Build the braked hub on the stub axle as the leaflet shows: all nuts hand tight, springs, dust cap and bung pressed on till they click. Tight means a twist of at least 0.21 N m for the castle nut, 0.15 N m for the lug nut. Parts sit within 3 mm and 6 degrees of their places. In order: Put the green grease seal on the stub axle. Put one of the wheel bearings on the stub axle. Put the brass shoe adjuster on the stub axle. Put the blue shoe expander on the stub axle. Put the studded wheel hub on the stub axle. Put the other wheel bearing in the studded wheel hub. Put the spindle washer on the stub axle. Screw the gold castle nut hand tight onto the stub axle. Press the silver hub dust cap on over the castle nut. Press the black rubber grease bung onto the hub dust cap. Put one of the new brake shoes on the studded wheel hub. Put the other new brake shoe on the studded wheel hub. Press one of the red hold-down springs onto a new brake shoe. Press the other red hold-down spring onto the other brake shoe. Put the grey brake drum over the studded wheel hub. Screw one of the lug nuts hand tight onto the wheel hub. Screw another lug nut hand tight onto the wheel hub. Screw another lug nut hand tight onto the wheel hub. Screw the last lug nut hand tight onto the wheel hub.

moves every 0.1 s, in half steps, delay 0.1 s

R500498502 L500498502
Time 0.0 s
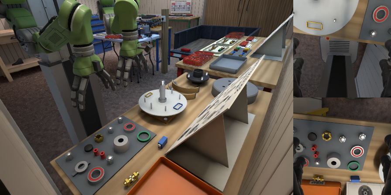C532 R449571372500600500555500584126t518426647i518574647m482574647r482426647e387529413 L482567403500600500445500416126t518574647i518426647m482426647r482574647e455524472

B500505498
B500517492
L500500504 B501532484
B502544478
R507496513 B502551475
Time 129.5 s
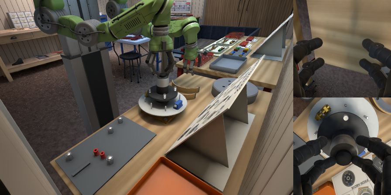C532 R511566408500600499598500518042t518471647i518529646m482523646r482482644e439526425 L564590471522594526439534428060t519538646i518462646m482462646r482538647e486531498

Rt500497500i500503500m500502500r500498500
Rt500497500i500503500m500504500r500496500
Rt500499500i500501500m500506500r500491501
Rr500491502
Rt500501500r500493502
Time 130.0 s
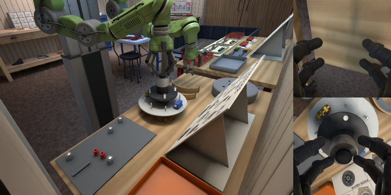C532 R511566408500600499598500518048t518468647i518532646m482527646r482477645e439526425 L564590471522594526439534428060t519538646i518462646m482462646r482538647e486531498

Rm500502500r500496501
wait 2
Rr500499500
R498496500
R498494500
R500490502502500500500
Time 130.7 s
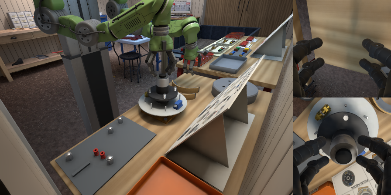C532 R511566408500600499598500518047t518469647i518532646m482531646r482469646e439526425 L564590471522594526439534428060t519538646i518462646m482462646r482538647e486531498

R500488502
R500486502
R498488502
hold
R498498500502500500500
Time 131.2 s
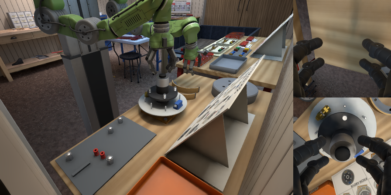C532 R512563408500600500598500518047t518469647i518532646m482531646r482469646e440524425 L564590471522594526439534428060t519538646i518462646m482462646r482538647e486531498

hold
hold
R498498502t500505500i500495500m500496500r500505500
R498496502
Rt500505500i500495500m500495500
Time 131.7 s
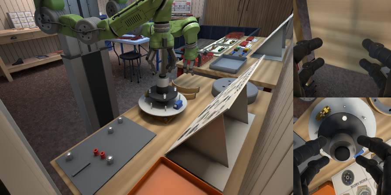C532 R512563408500600501598500518042t518471647i518530646m482529646r482471646e440524425 L564590471522594526439534428060t519538646i518462646m482462646r482538647e486531498

Rt500505500i500495500m500496500r500505500
Rt500505500i500495500m500496500
Rt500505500i500495500m500496500r500504500
Rt500505500i500495500m500496500r500504500e500482500
Rt500505500i500495500m500496500r500504500e498482502 Le502502498
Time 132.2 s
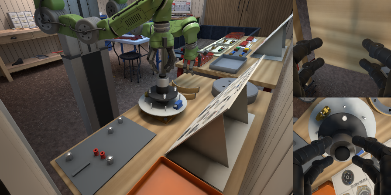C532 R512563408500600501598500518029t518478647i518523646m482524646r482477646e440524425 L564590471522594526439534428060t519538646i518462646m482462646r482538647e486531498

R498500500t500505500i500495500m500496500r500504500
R498500500498500500500t500505500i500495500m500496500r500504500
R498502500t500505500i500495500m500496500r500504500
R498504502t500505500i500495500m500496500r500504500
R498508502t500505500i500495500m500496500r500504500
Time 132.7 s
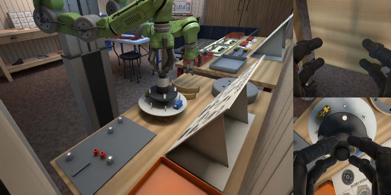C532 R512563408500600500598500518014t518486647i518516646m482518646r482483646e440522425 L564590471522594526439534428060t519538646i518462646m482462646r482538647e486531498

R496512500t500505500i500495500m500496500r500504500
R496514500t500505500i500495500m500496500r500504500
R496518500t500505500i500495500m500495500r500504500
R496522500i500495500
R496526500i500495500r500505500
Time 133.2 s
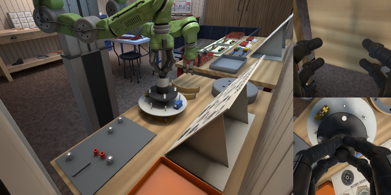C532 R512564408501600499598499518000t518494647i518509647m482515647r482485646e439523425 L563590471522594526439534428060t519538646i518462646m482462646r482538647e486531498

Rm500494500
Rr500505500
Rr500502500
Rm500493499r500501500
R496522498t500496499i500503499m500496499r500506500 L497498494t500497500i500503500m500503500r500497500
R494508497t500490499i500509499m500502499r500501500 L480498476t500492500i500508500m500508500r500492500
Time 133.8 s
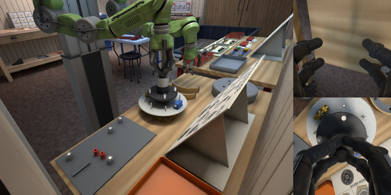C532 R512565408501600498598499518000t518494647i518507648m482514647r482484646e440524426 L563590471522594526439534428060t519538646i518462646m482462646r482538647e486531498

R490492495504498502500t500486499i500514499m500509499r500496500 L461500454t500488500i500512500m500512500r500488500
R480480484504488502500m500509499r500493500 L441504432t500488500i500512500m500512500r500488500
R465474466502476500500 L428510422t500488500i500512500m500512500r500488500
R441492448502466500500m500502500r500497500 L423526424t500495500i500505500m500505500r500495500
R426512434500458500500 L431542433t500491497i500513496m500513496r500487496
